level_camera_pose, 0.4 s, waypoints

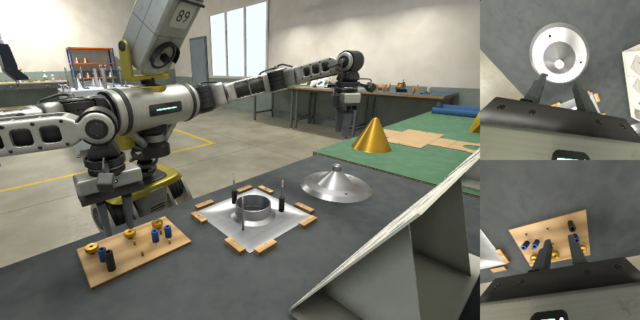R -253 304 464, 0 100 1, -79 1 -62, 32. L 327 202 837, 0 100 0, -1 0 -100, 53. Base. Camera 1224, 0 34 94, 100 1 0
R437576366500600501421501438032 L582550459500600500499500400053 B500500500

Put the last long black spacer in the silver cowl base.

R432582360500600500421500438032
